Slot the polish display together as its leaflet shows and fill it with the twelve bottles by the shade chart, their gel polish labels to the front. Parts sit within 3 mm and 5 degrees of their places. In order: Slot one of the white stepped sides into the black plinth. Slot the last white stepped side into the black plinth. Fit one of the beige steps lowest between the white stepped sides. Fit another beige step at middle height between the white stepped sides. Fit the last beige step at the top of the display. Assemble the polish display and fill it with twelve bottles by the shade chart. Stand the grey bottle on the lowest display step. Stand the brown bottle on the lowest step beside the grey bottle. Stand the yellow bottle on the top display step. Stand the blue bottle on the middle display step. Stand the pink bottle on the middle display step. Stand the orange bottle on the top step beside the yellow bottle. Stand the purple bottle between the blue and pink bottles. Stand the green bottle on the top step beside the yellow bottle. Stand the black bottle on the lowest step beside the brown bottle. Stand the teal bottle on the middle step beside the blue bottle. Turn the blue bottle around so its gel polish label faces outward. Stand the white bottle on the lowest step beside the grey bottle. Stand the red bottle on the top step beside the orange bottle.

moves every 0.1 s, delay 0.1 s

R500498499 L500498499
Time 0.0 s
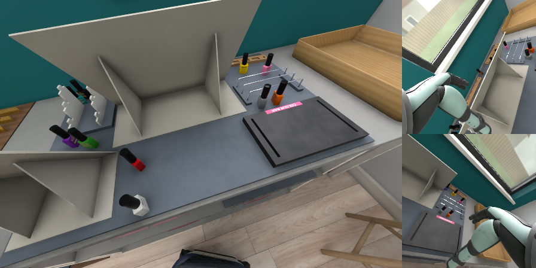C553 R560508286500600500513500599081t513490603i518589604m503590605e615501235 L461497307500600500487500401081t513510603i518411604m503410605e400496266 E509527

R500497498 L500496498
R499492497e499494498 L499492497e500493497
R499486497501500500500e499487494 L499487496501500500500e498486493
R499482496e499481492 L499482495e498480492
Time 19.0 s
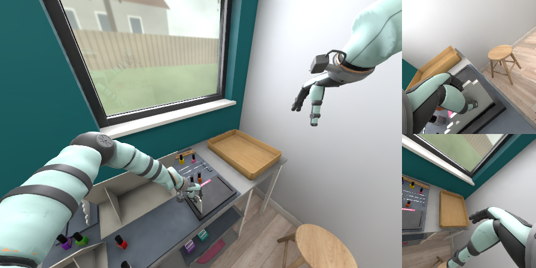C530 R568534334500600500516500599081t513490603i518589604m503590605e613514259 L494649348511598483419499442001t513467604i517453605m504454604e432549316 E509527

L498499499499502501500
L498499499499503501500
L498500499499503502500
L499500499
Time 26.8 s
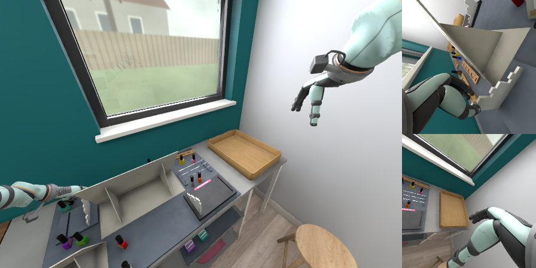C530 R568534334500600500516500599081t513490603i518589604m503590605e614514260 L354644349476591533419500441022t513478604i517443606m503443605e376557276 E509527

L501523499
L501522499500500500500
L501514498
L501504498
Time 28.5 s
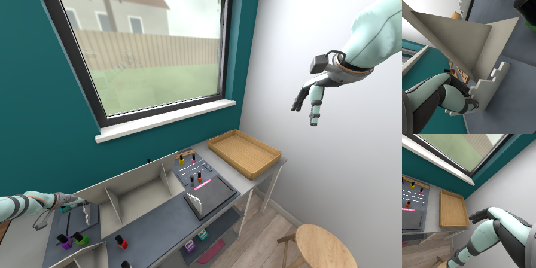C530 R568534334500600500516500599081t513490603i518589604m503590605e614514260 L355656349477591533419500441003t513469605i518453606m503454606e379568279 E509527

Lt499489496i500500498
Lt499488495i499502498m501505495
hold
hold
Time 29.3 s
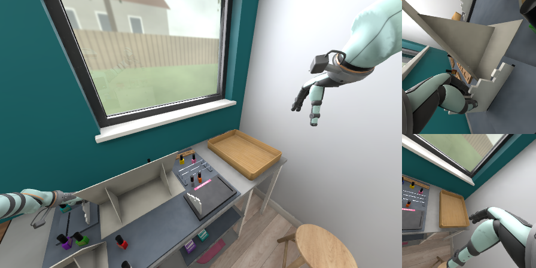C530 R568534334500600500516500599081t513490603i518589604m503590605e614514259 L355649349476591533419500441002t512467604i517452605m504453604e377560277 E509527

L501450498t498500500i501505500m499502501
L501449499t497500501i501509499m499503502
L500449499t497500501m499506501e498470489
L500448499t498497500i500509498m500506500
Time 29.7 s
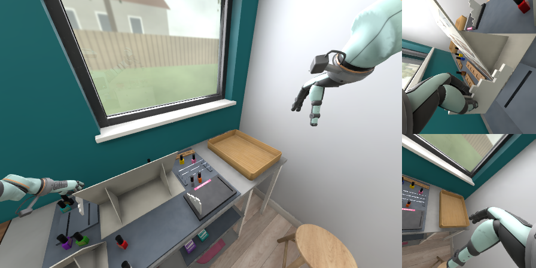C530 R568534334500600500516500599081t513490603i518589604m503590605e614514260 L355631349476591533419500441003t512469605i518454605m503453606e375548272 E509527

L501448499t500492498i499505499
L501450499t501487496i498502499m501504497
L500458499
L500468499
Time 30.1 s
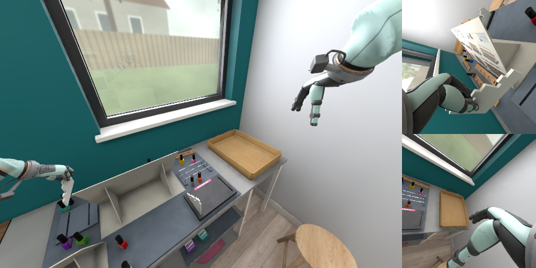C530 R568534334500600500516500599081t513490603i518589604m503590605e614514260 L355609349476591533419500441002t511471606i518457605m503456607e374537264 E509527

L501481499t500496498i500498499m501499498
Lt500494497i501496500m501498498
Lt501492496i502495500m501498497
Lt501490496i502498500m500501498
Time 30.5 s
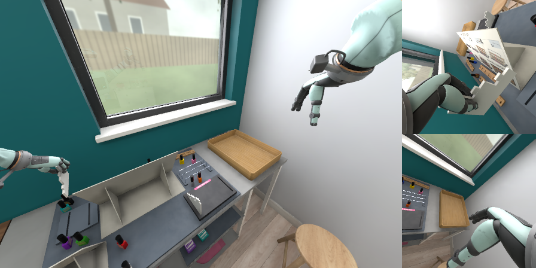C530 R568534334500600500516500599081t513490603i518589604m503590605e614514260 L355601349476591533419500441003t511468604i518452606m504452605e373535261 E509527

Lt501491497i501503499m500504499 B500500499
L501497498i500507499m499507500 B505497490
B514492474
B522488458
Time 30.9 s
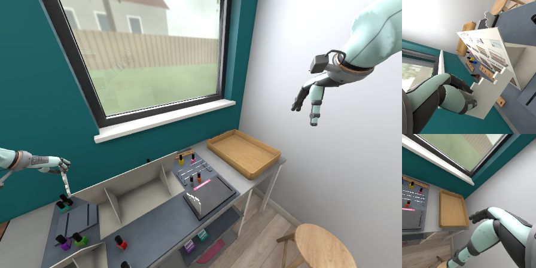C530 R568533334500600500516500599081t513490603i518589604m503590605e615514261 L355601349477591533419501441002t512466603i520450606m504452605e374536262 E509527

B528484446
Lt499500501m501502499 B532481439
Lm502503498 B532481438
Lm502504497 B528483444
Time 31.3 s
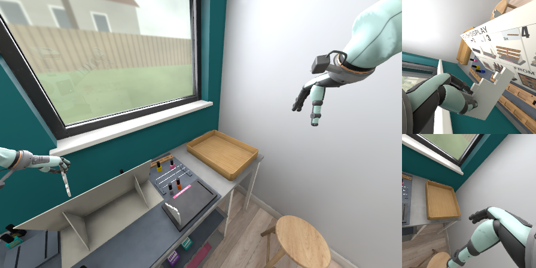C530 R569534335500600500516500599081t513490603i518589604m503590605e615514259 L355601349477591533419500441002t512468604i520452606m503453606e374535261 E509527

Lt500496500m502504497 B522487456
Lt501492498m500504497 B514492473
Lt502489497i500503499m499503499 B507497487
B508501486
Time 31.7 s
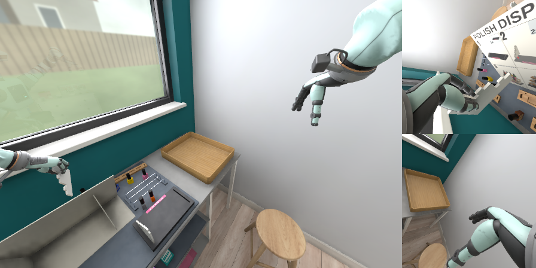C530 R568534333500600500516500599081t513490603i518589604m503590605e613514258 L354601348476591533419500441002t512470606i519454606m505455604e371535259 E509527

Lt500497498m498500501 B517503472
Lt500496497m498500501 B528504457
Lt501494496m498501501 B536504445
Lt501492495 B540504439
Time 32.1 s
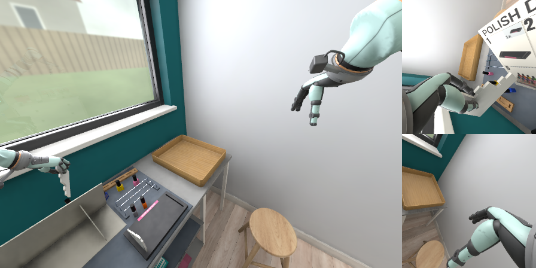C529 R568533335500600501516499599081t513490603i518589604m503590605e615514264 L355601351477591534419501441003t512469605i520454606m503453606e375536265 E509527

Lt502490496m501503499 B539504439
Lt502489497m503505498 B534504445
B527503457
B517502473
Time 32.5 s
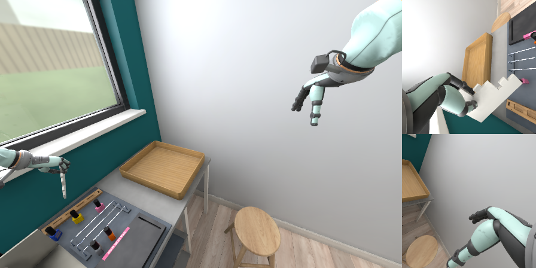C530 R568534334500600499516501599081t513490603i518589604m503590605e614514256 L355602348476592532419500441002t512468603i520453606m503453607e373535258 E509527

hold
Lt499500501m498502497
Lt499500502m498503496
Lm498504496
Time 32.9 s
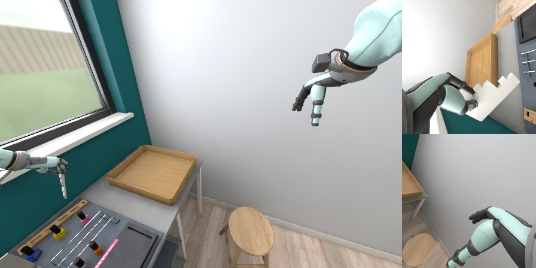C530 R568533333500600500516500599081t513490603i518589604m503590605e614514258 L354601348476591533419500441002t513468604i520453606m504453606e373535259 E509527

Lt499495500m499504496
Lt500491498m500504498
Lt501488495m502503500
hold
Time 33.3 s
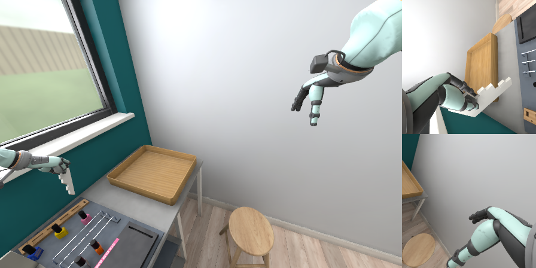C530 R568534335500600500516500599081t513490603i518589604m503590605e614514260 L355601349477592533419500441002t511470606i520455605m501455603e373535261 E509527

Lt500497498m502499502
Lt500496497m502500502
L503499498500501500500t500494497m502501502
L509501497499504500500t500492496m501503501
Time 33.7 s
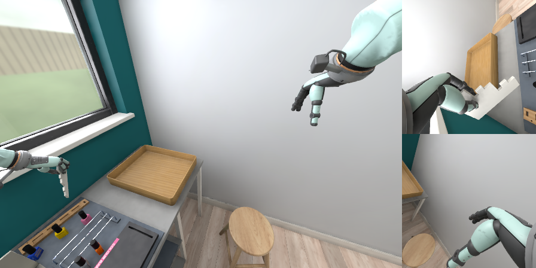C530 R568534334500600500516500599081t513490603i518589604m503590605e614514260 L355601349477591533419500441003t512469605i520454606m504453606e373535261 E509527

L515503495498508499500t501490497m500505499
L521505491498513498500t501489498m498506496
L525506489497517498500
L528507488496520499500
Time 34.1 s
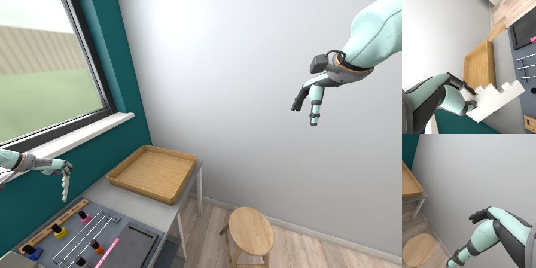C530 R568534334500600500516500599081t513490603i518589604m503590605e614514259 L362604346483593533411500455002t511468604i520454606m504453607e373536261 E509527

L529508489496522499500
L528508490495523498500t500498499
L527508490495524499500
L527507490495524500500t501497498
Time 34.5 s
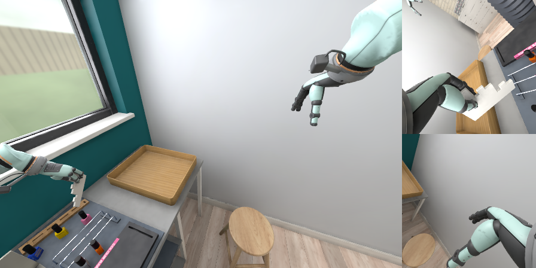C530 R568534334500600500516500599081t513490603i518589604m503590605e614514260 L373608343494595532402500482002t511468605i520453606m503454606e374537265 E509527

L526506490495523500500t501493497
L524506491495523500500t502490496
L524506491495523501500t502488496
L524506491495523502500
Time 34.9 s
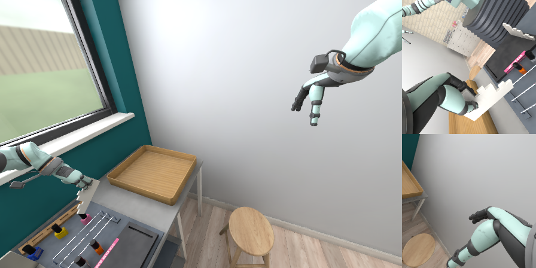C530 R568534334500600500516500599081t513490603i518589604m503590605e614514260 L385612338505597524403500523002t512469604i520454606m503455605e377539273 E509527

L524506492495523502500e511501522
L524506492495523502500
L524506492495523503500
L524506492496523503500
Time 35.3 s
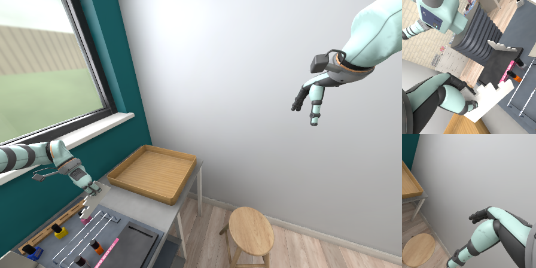C530 R568534334500600500516500599081t513490603i518589604m503590605e614514259 L396616334509599514417500555002t512468604i520453606m503454606e381539281 E509527

L523506491497523503500
L523506491497523504500
L524506491497523504500
L525506491497523504500
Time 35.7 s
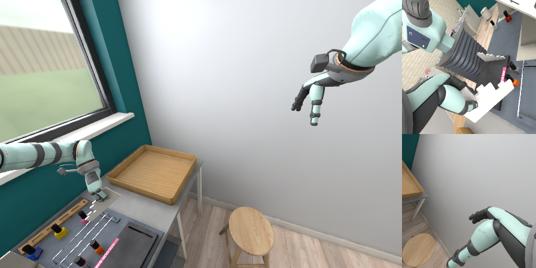C530 R568534334500600500516500599081t513490603i518589604m503590605e614514259 L406619331507600506441499581002t512468604i520453606m503454606e386539288 E509527

L525506491497523504500
L526507491498523505500
L527507490499523505500e521497520
L528507489499523504500
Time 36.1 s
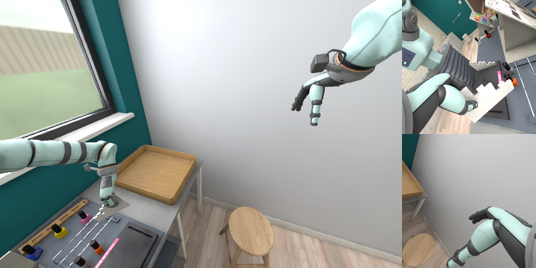C530 R568534334500600500516500599081t513490603i518589604m503590605e614514259 L417623327501600501474500596002t512468604i520453606m503454606e393538295 E509527

L528508489499523504500
L529510488500523505500
L530511488501522505500
L529513489501520504500
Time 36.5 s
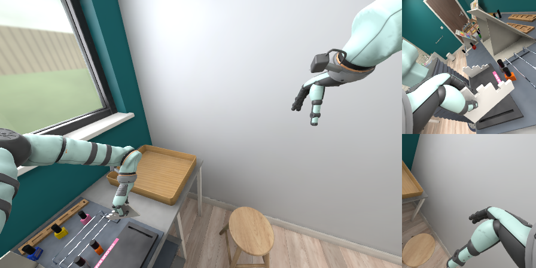C530 R568534334500600500516500599081t513490603i518589604m503590605e613514259 L429628323494600501509500600002t512468604i520453606m503454606e403539303 E509527

L525514490501517503500
L516515493500511502500
L507514496500506501500
L502508498
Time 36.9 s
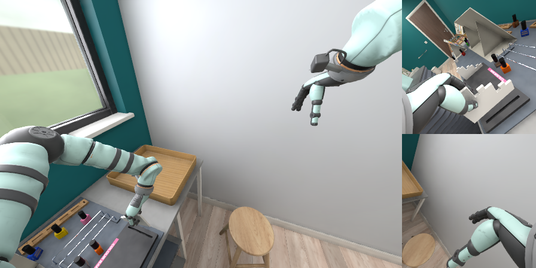C530 R568534334500600500516500599081t513490603i518589604m503590605e613514259 L437634320490599503530500595002t512468604i520453606m503454606e410541308 E509527

L500502499
hold
hold
hold
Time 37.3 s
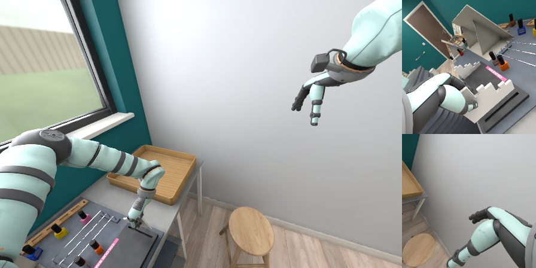C530 R568534334500600500516500599081t513490603i518589604m503590605e614514259 L438637320490599503532500595002t512468604i520453606m503454606e411543309 E509527

hold
hold
L499499499
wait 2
L501505499498502504500
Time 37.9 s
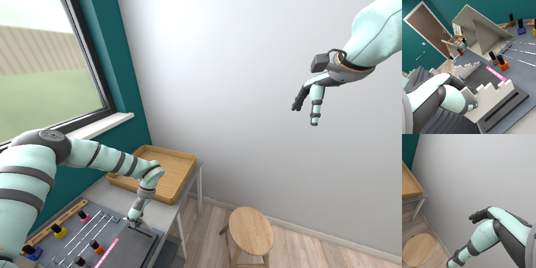C530 R568534334500600500516500599081t513490603i518589604m503590605e613514259 L438637320490599503532500595002t512468604i520453606m503454606e411543309 E509527

L502511500496503508500
L503514500495503510500
L502517499496504509500
L501518499498503506500
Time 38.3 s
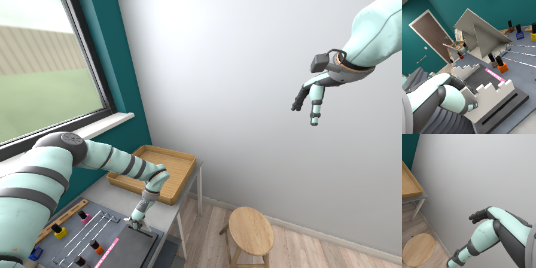C530 R568534334500600500516500599081t513490603i518589604m503590605e613514259 L438643320479598498535510593002t512468604i520453606m503454606e421550314 E509527

L500517499
L500511499
L499504499
hold
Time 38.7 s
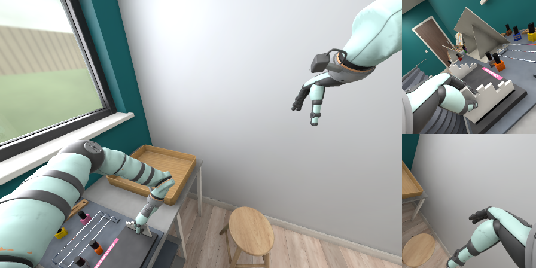C530 R568534334500600500516500599081t513490603i518589604m503590605e613514259 L438649320475597497537513592002t512468604i520453606m503454606e424554314 E509527

hold
hold
L500499499
L500501499
L500504499
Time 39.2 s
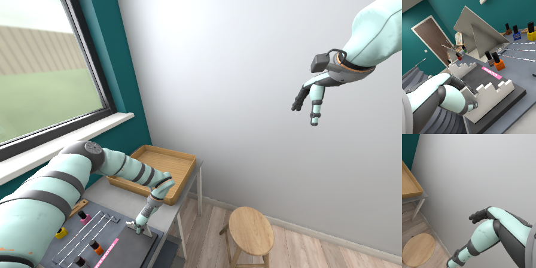C530 R568534334500600500516500599081t513490603i518589604m503590605e613514259 L438650320475597497537512592002t512468604i520453606m503454606e424555314 E509527

L500506498
L500506498
L499506500500500500500t500498500
L498505500t500497501
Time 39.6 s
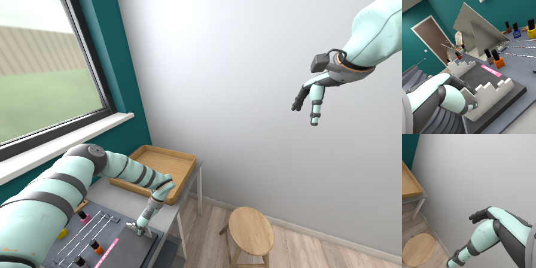C530 R568534334500600500516500599081t513490603i518589604m503590605e613514259 L439653320475597497537513592002t511468604i520453606m503454606e425558315 E509527

Lt501496501
L498501500500500500500t502492500
L498501500t503489498
Lt503486495
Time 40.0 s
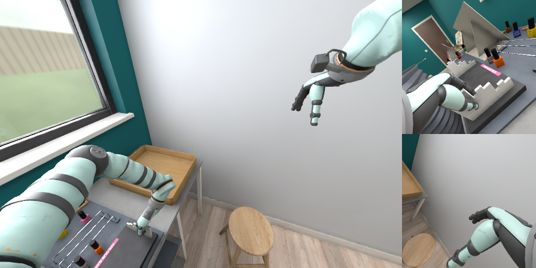C530 R568534334500600500516500599081t513490603i518589604m503590605e613514259 L439654320475597496536513592002t511470606i520455605m503456605e425558315 E509527

hold
L498501499
L500499497502500501500
L502498496504500501500
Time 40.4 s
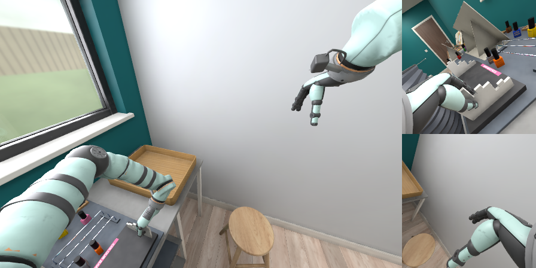C530 R568534334500600500516500599081t513490603i518589604m503590605e613514259 L439654319474597498536512592002t512468605i520453606m503454605e425558315 E509527

L500499497502500497500
L497500499500500494500
L496501501498500494500
L496500501498500494500
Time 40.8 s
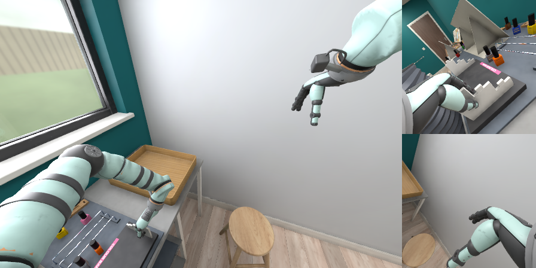C530 R568534334500600500516500599081t513490603i518589604m503590605e613514259 L439654319479598499537509592002t513468605i520453606m503454605e423557314 E509527

L497500500499500496500
hold
hold
L500499500498500500500
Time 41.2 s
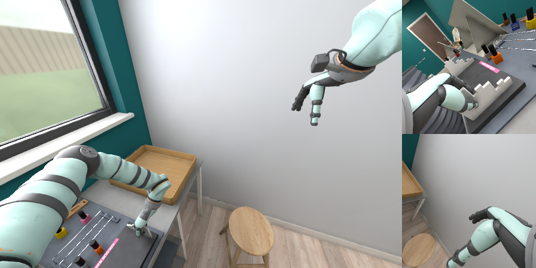C530 R568534334500600500516500599081t513490603i518589604m503590605e613514259 L438654319484599497537509592002t513468605i520453606m503454605e420558313 E509527

L501498500496501500500
L501499500
hold
hold
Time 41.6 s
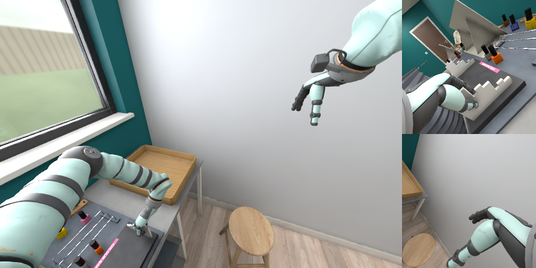C530 R568534334500600500516500599081t513490603i518589604m503590605e613514259 L438654320484598494538512592002t513468605i520453606m503454605e422558314 E509527

Lt500499499i499503499m500503499
Lt500499500i500501500m500501500
Lt500499500i500499500m500499500
Lt501500500i500498500m500498500
Lt500501500i500497500m500497500
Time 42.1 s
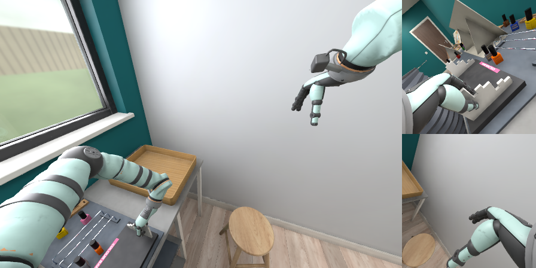C530 R568534334500600500516500599081t513490603i518589604m503590605e613514259 L438654320484598494538512592004t512470606i520453606m503454606e422558314 E509527

Lt500502500i500497500m500497500
Lt500505499i500495500m500495500
Lt500507499i499494500m500493500
Lt500505499i498496500m501495500
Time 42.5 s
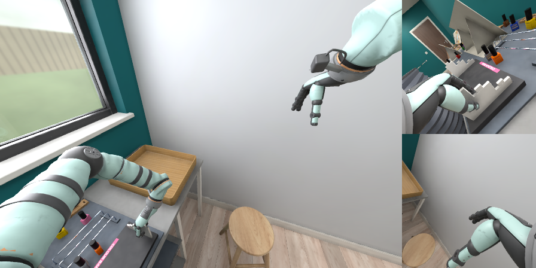C530 R568534334500600500516500599081t513490603i518589604m503590605e613514259 L438654320484598494538512592011t512473605i520448606m503449606e422558314 E509527

hold
hold
hold
L500487499t500503500i499497500m500496500
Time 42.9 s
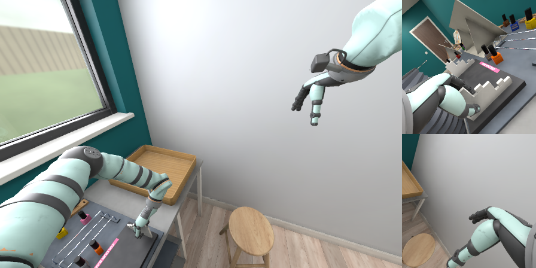C530 R568534334500600500516500599081t513490603i518589604m503590605e613514259 L438654320484598494538512592018t512476604i518445606m504446606e422558314 E509527

L498474499500498500500t500509500i500491500m500491500
L490468500500491500500t500514500i500486500m500486500
L480469502500482499500t500516500i500484500m500484500
L470479503500474499500i500489499
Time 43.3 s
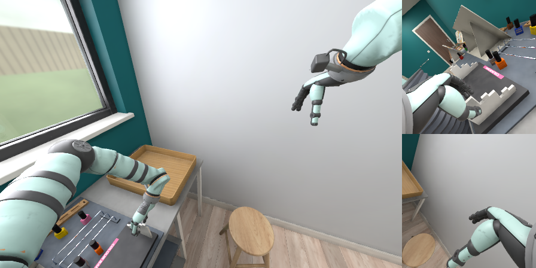C530 R568534334500600500516500599081t513490603i518589604m503590605e613514259 L435644320485599493529512595039t512486605i518435606m503435606e414549311 E509527

L464491504501469499500
L464497504501467499500
L466498504500467499500
L468499503501467500500
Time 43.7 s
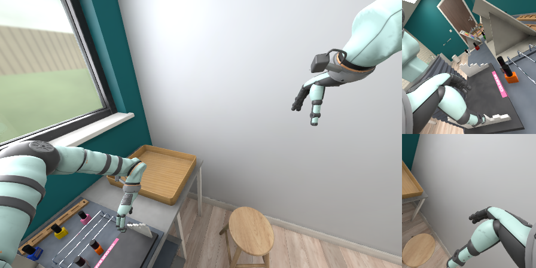C530 R568534334500600500516500599081t513490603i518589604m503590605e614514259 L423640322490599489488510599055t512495605i518427605m503426606e402549305 E509527

L469500502501467500500
L471499502501467500500
L472499502502468500500
L472500502502468500500
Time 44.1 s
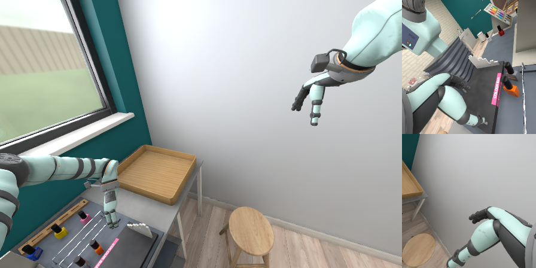C530 R568534334500600500516500599081t513490603i518589604m503590605e614514259 L407640324498599486436510577056t512495605i518427605m503426606e389552294 E509527

L473499502502467500500
L474499502502467500500e486500484
L474499502502467501500e487498483
L475499502502468501500
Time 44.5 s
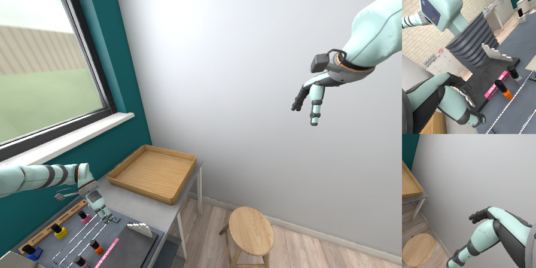C530 R568534334500600500516500599081t513490603i518589604m503590605e614514259 L397641325504599489410508542056t512495605i518427605m504426606e384553288 E509527

L475499501501468500500
L476499501501467501500
L476499501502467501500
L476499501502467501500
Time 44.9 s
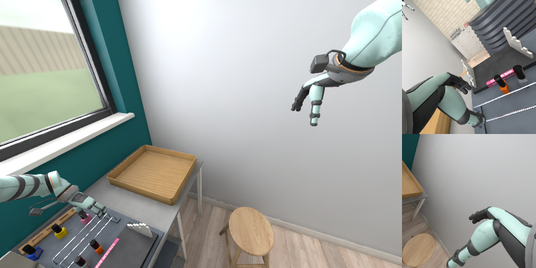C530 R568534334500600500516500599081t513490603i518589604m503590605e614514259 L386641327507599493400507493056t512495605i518427605m504426606e378552279 E509527

L477499501501467501500
L477499501501467502500
L477499502501468502500
L477498502501468501500
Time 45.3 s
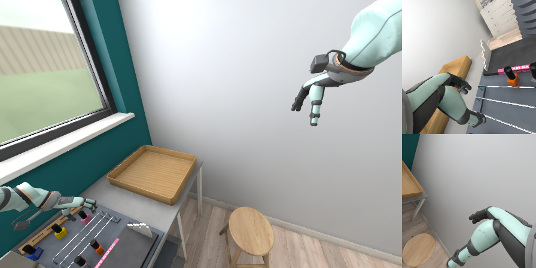C530 R568534334500600500516500599081t513490603i518589604m503590605e614514260 L375642328508600498417505445056t512495605i518427605m504426606e374550271 E509527

L477499502501467501500
L477499501500467502500
L476499501500468502500
L476499502500468501500
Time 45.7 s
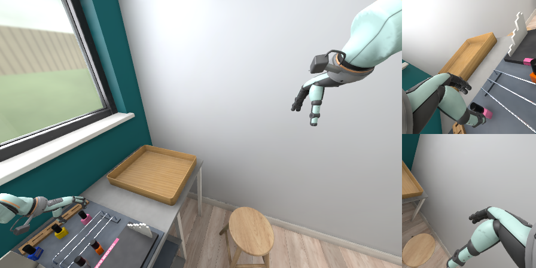C530 R568534334500600500516500599081t513490603i518589604m503590605e614514260 L363642329506600502454504411056t512495605i518427605m504426606e372547265 E509527

L476499503500467502500
L476500503500467502500
L475500503499467501500
L474501503499467501500
